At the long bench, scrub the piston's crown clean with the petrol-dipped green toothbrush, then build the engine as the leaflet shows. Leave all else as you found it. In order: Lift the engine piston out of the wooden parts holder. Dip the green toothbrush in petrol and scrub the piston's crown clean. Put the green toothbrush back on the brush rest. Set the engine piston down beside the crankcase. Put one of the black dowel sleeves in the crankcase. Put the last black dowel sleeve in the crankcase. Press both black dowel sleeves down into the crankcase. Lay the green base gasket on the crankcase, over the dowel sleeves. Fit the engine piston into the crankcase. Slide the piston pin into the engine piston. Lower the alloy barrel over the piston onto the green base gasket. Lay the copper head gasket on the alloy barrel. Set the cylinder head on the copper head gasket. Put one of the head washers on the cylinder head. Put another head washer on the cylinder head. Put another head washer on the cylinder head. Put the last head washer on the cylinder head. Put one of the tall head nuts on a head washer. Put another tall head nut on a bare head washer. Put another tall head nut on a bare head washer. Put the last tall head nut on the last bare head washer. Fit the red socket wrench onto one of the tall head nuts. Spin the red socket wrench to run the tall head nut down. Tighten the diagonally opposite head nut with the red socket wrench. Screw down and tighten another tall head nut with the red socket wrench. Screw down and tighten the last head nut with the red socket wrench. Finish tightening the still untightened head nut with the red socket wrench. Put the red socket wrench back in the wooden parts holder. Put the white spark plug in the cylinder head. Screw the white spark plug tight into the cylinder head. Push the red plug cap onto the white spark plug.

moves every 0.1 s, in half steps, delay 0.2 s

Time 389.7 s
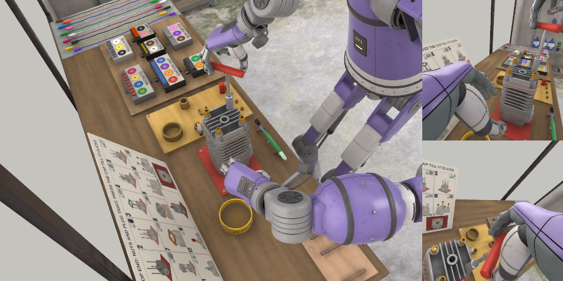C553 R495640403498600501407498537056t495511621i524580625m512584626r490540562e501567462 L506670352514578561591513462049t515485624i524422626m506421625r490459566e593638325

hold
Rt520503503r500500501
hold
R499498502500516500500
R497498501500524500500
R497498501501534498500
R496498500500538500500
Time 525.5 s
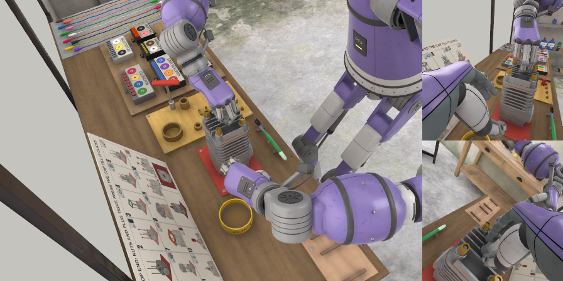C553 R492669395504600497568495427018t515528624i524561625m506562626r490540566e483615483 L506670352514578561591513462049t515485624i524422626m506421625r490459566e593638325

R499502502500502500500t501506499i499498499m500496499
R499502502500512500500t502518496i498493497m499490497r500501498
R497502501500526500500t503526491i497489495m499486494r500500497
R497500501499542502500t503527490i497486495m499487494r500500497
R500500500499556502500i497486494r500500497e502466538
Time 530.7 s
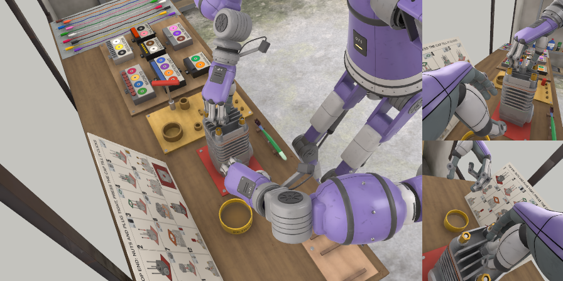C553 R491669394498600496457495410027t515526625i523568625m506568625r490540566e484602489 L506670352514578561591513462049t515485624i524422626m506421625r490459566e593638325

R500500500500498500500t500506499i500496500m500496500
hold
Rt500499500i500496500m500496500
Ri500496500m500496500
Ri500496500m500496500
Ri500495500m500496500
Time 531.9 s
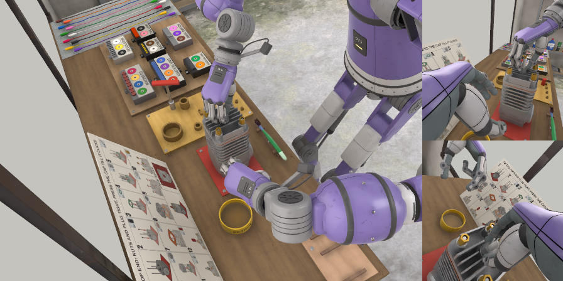C553 R491669394498600496443496418014t513530624i524559625m506559625r490540565e483603487 L506670352514578560591513462049t515485624i524422626m506421625r490459566e593638325

R500498500502560501500t509534485i497483493m499482491r500500497
R497500501502548501500t512538482i496482492m499479489
R497500503500534500500t514541478i495481491m498476486r500500497
R497498503500518500500t515541478i495483492m500476487
R497498503i496481491m502479488r500501497
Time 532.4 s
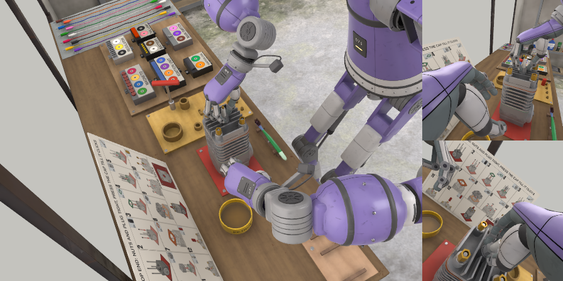C553 R492669394496600497412496452010t508532623i524557624m503559625r490540560e484604474 L506670352514578561591514462049t515485624i524422626m506421625r490459566e593638325

Rt516540479i497480490m501477487
R494500508
Rt512532487i498486494m501481490r500501499
Rt499511497i492496499m500497499r499500500
Rt494498500i491501500m499505501r500499501
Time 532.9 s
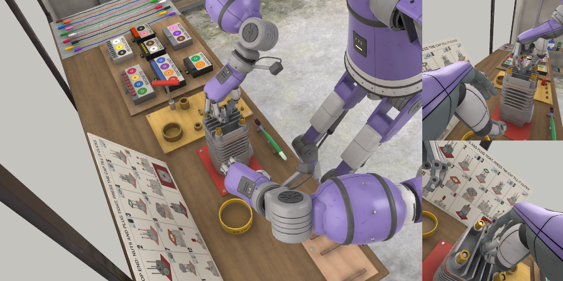C553 R492669395496600498411496454007t514533623i530556624m505557624r490542557e484604474 L506670352514578560591513462049t515485624i524422626m506421625r490459566e593638325

Rt495497500i494500500m499505501r500499501
Rt497497499i496500499m500505500
Rt499498499i498501499m500503500
Rt501495500i499505500m500505500r500500501
Rt504494501i500508500m501506500r500500504
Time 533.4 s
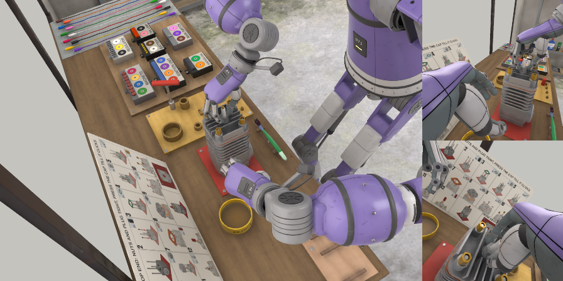C553 R491669394496600498411495454019t508528623i521562625m504564626r490541558e484604474 L506670352514578561591514462049t515485624i524422626m506421625r490459566e593638325

Rt506496502i502508500m502504500r500499506
Rt505499501i502504500r500500506
Rr500500504
Rt502501500i501499500m501500500
hold
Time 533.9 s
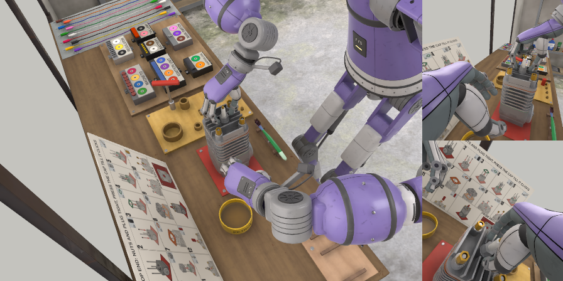C553 R491669395496600498411496454030t514524624i523569625m505569626r490540565e484604474 L506670352514578561591513462049t515485624i524422626m506421625r490459566e593638325

hold
R500486500
R500470500e504478502
R500456500e505470504
R500450500e505466509
R500454500
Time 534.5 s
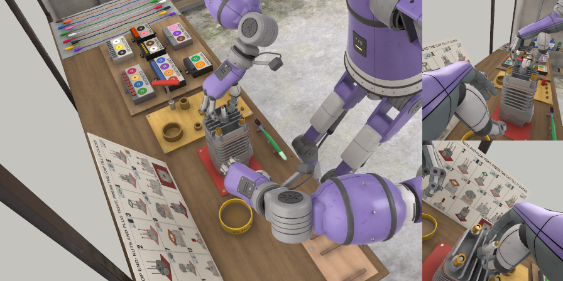C553 R491663395496600498411495454029t515524624i523569625m506569626r490540566e484600475 L506670352514578561591514462049t515485624i524422626m506421625r490459566e593638325

R500466500
R500484500
hold
hold
hold
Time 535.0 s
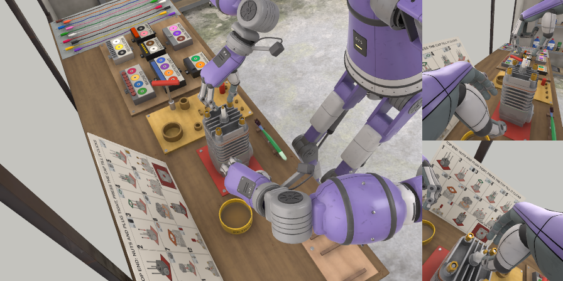C553 R491656395496600498411496454029t515524624i523569625m506569626r490540566e485596476 L506670352514578561591513462049t515485624i524422626m506421625r490459566e593638325

R495508513t500501500
R486518529500498500500
R472530551500494500500
R462540571500492500500
R460548585500492500500e503528603
R465552596500492500500e514528614
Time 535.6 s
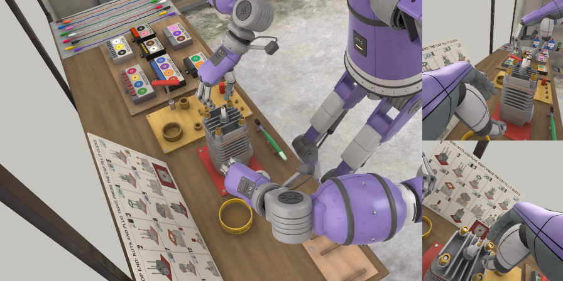C553 R487660403496600498413495452028t515525624i523569625m506569626r490540566e484601489 L506670352514578561591514462049t515485624i524422626m506421625r490459566e593638325

R469556606500490500500e526534625
R477556607500490500500e538536624
R486556611500492500500e551536623
R497554607500492500500e561532614
R503558607500490500500e573530610
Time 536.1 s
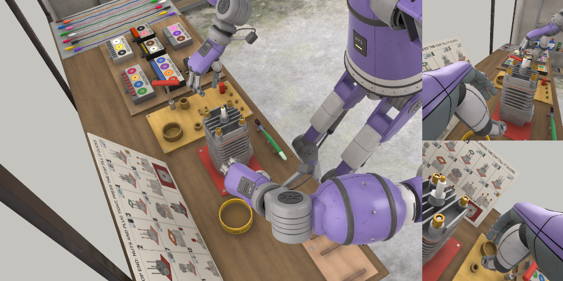C553 R479675430496600497417495444028t515525624i523569625m506569626r490540566e492609521 L506670352514578561591514462049t515485624i524422626m506421625r490459566e593638325

R508560607500490500500
R515560606500490500500
R520564597500492500500
R520566582500492500500
R518564566501494498500
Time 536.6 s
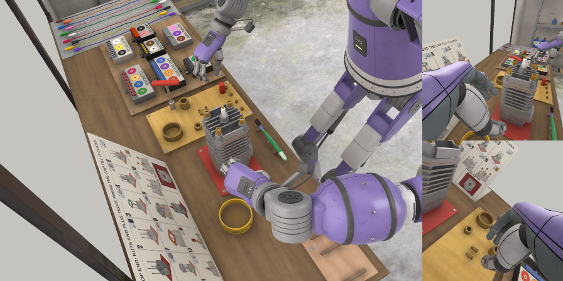C553 R481691458496600497423495437028t515525624i523569625m506569626r490540566e514617547 L506670352514578561591514462049t515485624i524422626m506421625r490459566e593638325

R513554542501496498500
R506538522502496501500
R503520508
R502506501500500500500
hold
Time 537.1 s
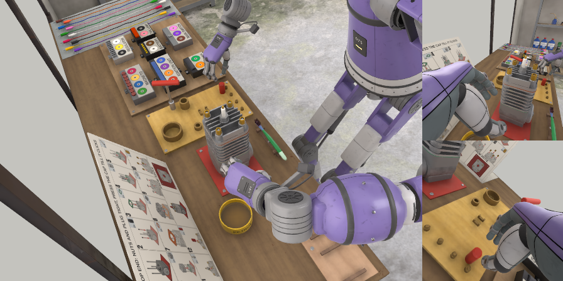C553 R485705471496600497426495433028t515525624i523569625m506569626r490540566e521618551 L506670352514578561591513462049t515485624i524422626m506421625r490459566e593638325

hold
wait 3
R499498497
hold
hold
hold
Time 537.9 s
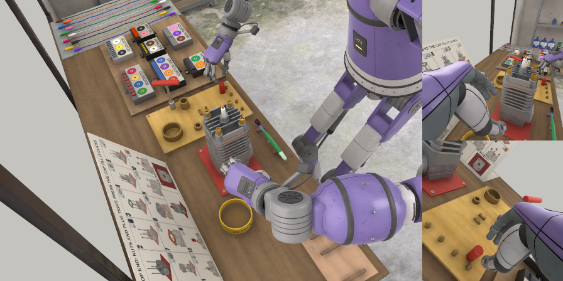C553 R485705471496600497426495433028t515525624i523569625m506569626r490540566e520618551 L506670352514578561591514462049t515485624i524422626m506421625r490459566e593638325

R504512495
R508524492
R508532492
R504536495
R502532496
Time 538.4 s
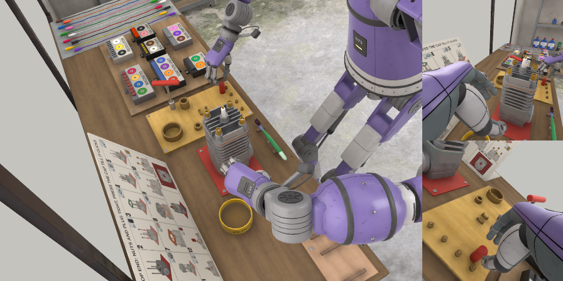C553 R486709469497600497426495433028t515525624i523569625m506569626r490540566e517619548 L506670352514578561591513462049t515485624i524422626m506421625r490459566e593638325

R501524498
R500512500
hold
hold
hold
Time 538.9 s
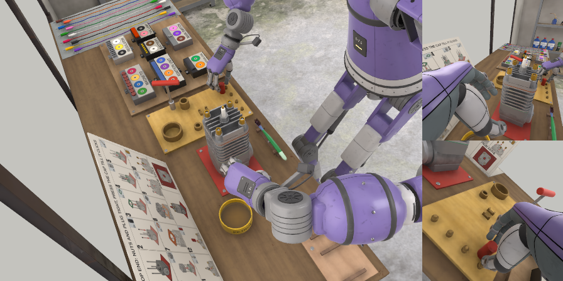C553 R486714469496600497426495433028t515525624i523569625m506569626r490540566e513621546 L506670352514578561591514462049t515485624i524422626m506421625r490459566e593638325

Rt500505500i500496500m500494499
hold
Rt500505500i500496500m500494500
Rt500504500i500495500m500496500
Rt500504500m500496500
Rt500504500i500495500m500495500
Rt500503499i500499499m500499499
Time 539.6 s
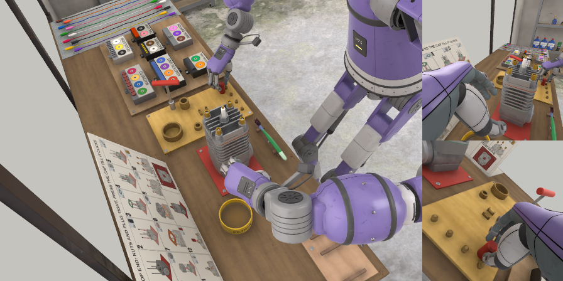C553 R486714469496600497426495433016t515531625i523563625m506562625r490540566e513621546 L506670352514578561591513462049t515485624i524422626m506421625r490459566e593638325

Rt501510497i499496499m500497498r500500499
Rt502516495i499494498m500494497r500500497
Rt502517494i499492497m500492496
Ri499491497m499491496r500500497
Rr500500497
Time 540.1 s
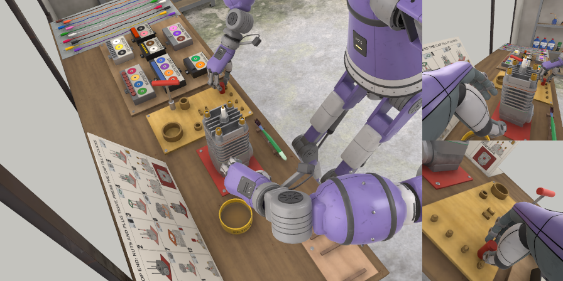C553 R486714469496600497426495433013t515533624i524562625m506561625r490540564e513621546 L506670352514578561591513462049t515485624i524422626m506421625r490459566e593638325

R500492500t501516495m499492497
R500478500m500492497r500500497
R501464498
R501456492500498500500r500501497
R502448475501494498500
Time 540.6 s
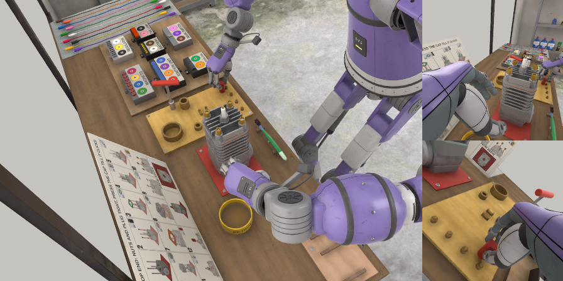C553 R486711469496600497426495433012t515533624i524561625m506560625r490540559e516620548 L506670352514578561591514462049t515485624i524422626m506421625r490459566e593638325

R504436450501492498500
R506426429500490500500r500501499
R505418414500488500500
R506418407500486500500
R507422405500486500500r500501499
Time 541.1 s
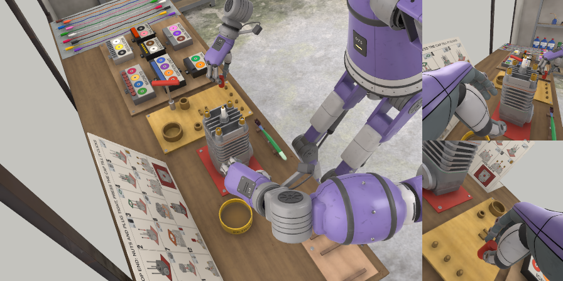C553 R487694457497600497430496428012t515533624i524561625m506560625r490542557e511617544 L506670352514578561591513462049t515485624i524422626m506421625r490459566e593638325

R507420404500486500500
R508420402500488500500
R506422401500488500500
R506424401498488499500
R506426401497486501500e462448404
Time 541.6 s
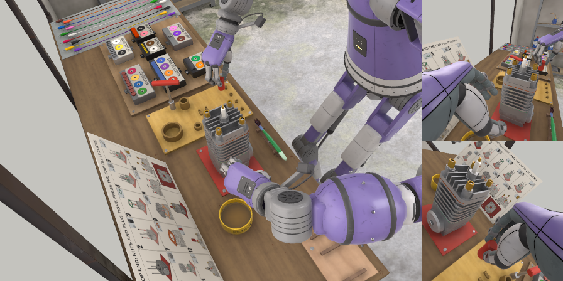C553 R489673431498600497440496420012t515533624i524561625m506560625r490543556e493610523 L506670352514578560591513462049t515485624i524422626m506421625r490459566e593638325

R508428402499486502500e470446405
R507432404500488500500
R506444412500490500500
R505460426498490499500
R504480450
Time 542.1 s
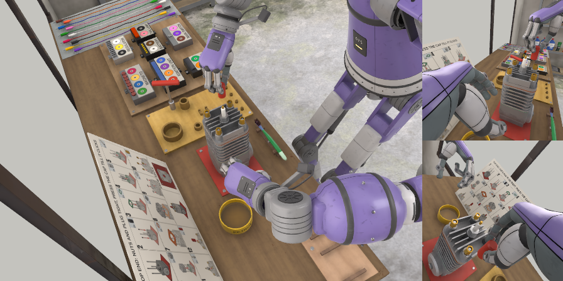C553 R491654405498600497450496414012t515533624i524561625m506560625r490543556e486597498 L506670352514578560591513462049t515485624i524422626m506421625r490459566e593638325

R501494470497496501500
hold
R500500500500500500500
R499500502
hold
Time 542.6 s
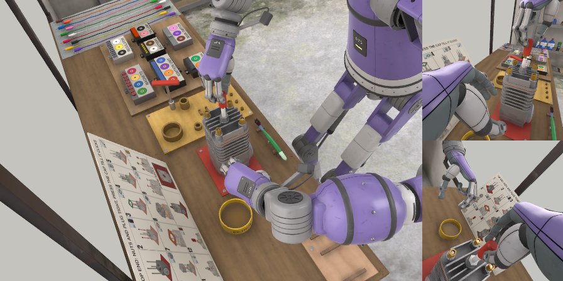C553 R492650395498600496454495412012t515533624i524561625m506560625r490543556e485596492 L506670352514578561591513462049t515485624i524422626m506421625r490459566e593638325

R500502500498500499500
R499504502496500500500
R498506504496500500500
R498510504
R499512502498500499500
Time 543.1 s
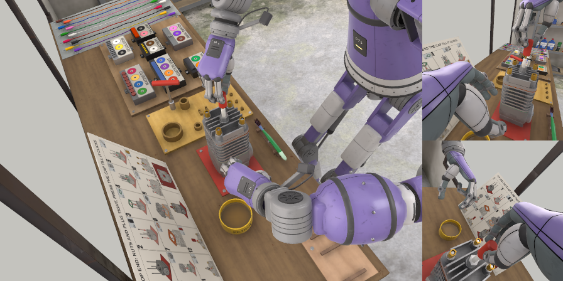C553 R492650395498600494453494412012t515533624i524561625m506560625r490543556e485597493 L506670352514578561591514462049t515485624i524422626m506421625r490459566e593638325

R500512500
R500510500
R500510500
R500508500e501496498
hold
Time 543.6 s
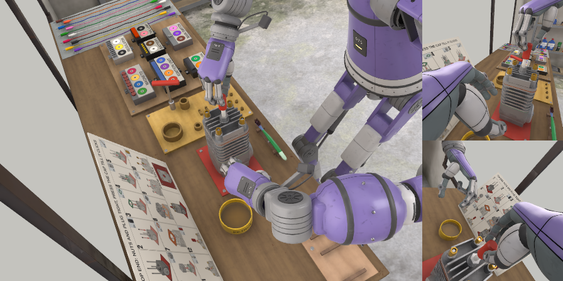C553 R491653395498600493453493412012t515533624i524561625m506560625r490543556e484599493 L506670352514578561591513462049t515485624i524422626m506421625r490459566e593638325

hold
hold
R500510500t502525490i497487495m500488494r500500501
R500520500t504533484i497482493m499484492
R500522500t504534484m499483492
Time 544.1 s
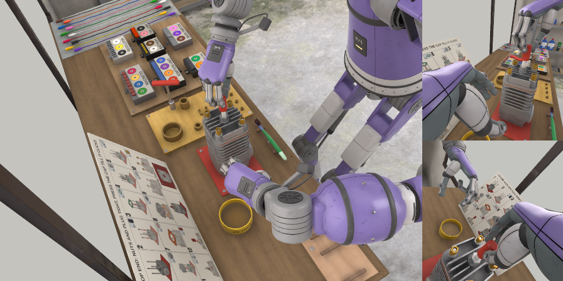C553 R491654395498600493453493412012t515533624i524561625m506560625r490543556e484599493 L506670352514578561591513462049t515485624i524422626m506421625r490459566e593638325

R500520500r500500499
R500516500i496482493
R500516500
R500522500
R499526502
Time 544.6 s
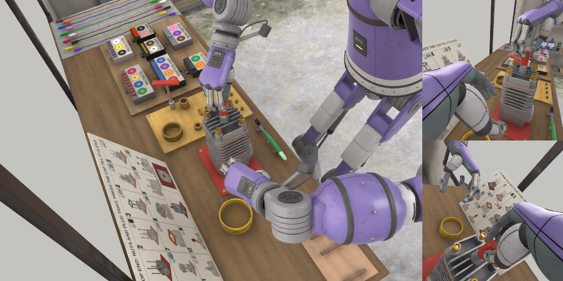C553 R491658395498600493453493412011t515534624i524561625m506560625r490543556e484602493 L506670352514578560591514462049t515485624i524422626m506421625r490459566e593638325

R499532502
R499534502
R499534502
hold
hold
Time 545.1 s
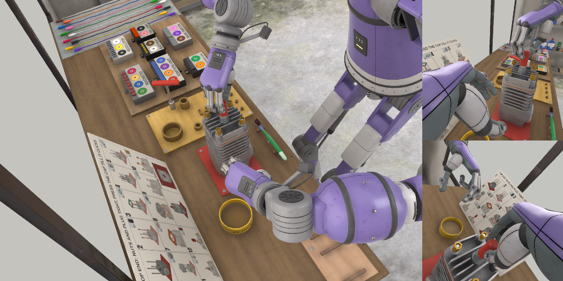C553 R491660395498600492453492412010t513535624i523561625m506558624r490543555e484603493 L506670352514578561591513462049t515485624i524422626m506421625r490459566e593638325

hold
R502514501
R502506501
R502498501
R502492501
R502492501
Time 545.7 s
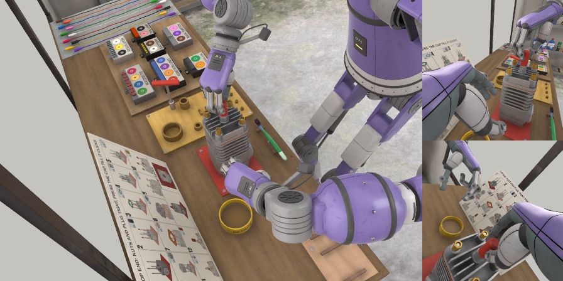C553 R491660395498600493453493412010t513535624i523561625m506558624r490543555e484603493 L506670352514578561591513462049t515485624i524422626m506421625r490459566e593638325

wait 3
Rt504525489i499486495m499488494
Rt501509497i500495498m500496498
Rt500499500i500501500m500501500
Rt500499500i499501500m500501500
Rt500498500i499502500m500501500
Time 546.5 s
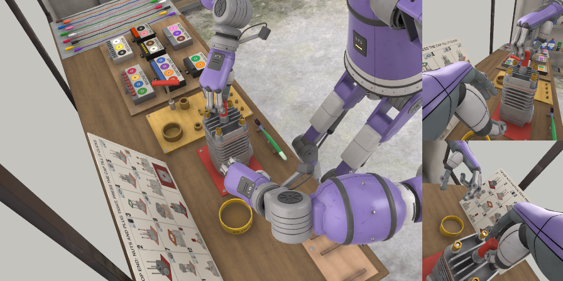C553 R491660395498600493453493412012t513534624i524563625m506560625r490543555e484603493 L506670352514578561591514462049t515485624i524422626m506421625r490459566e593638325

Rt500498500i499502500m500502500
Rt501494500i500505500m500505500r500499502
Rt501489500i500510500m500512499r500499505
Rt502485501i501515500m500516500r500498507
Rt501483500i501517500m500518500r500498506
